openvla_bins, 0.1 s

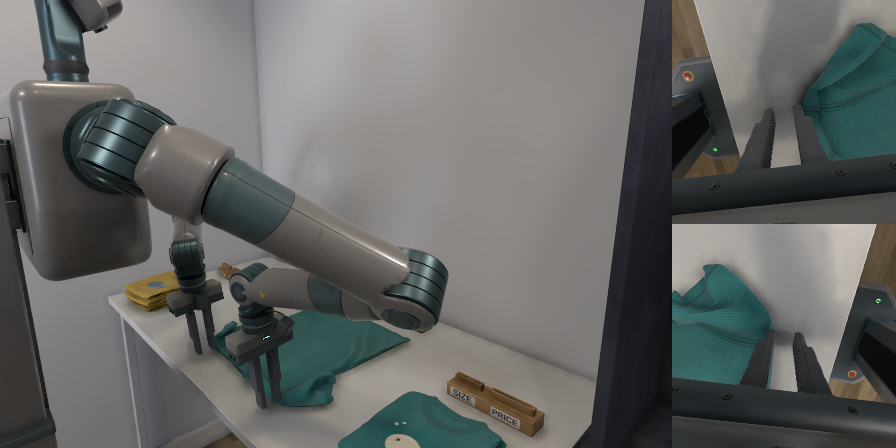R -142 365 910, 8 96 27, -74 24 -62, 26. L -343 319 1131, 8 96 28, 75 -25 62, 26. Base. Camera 582, -2 -97 -22

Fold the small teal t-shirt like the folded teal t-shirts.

127 125 126 126 128 130 51 127 125 126 126 128 130 51 128 128 128
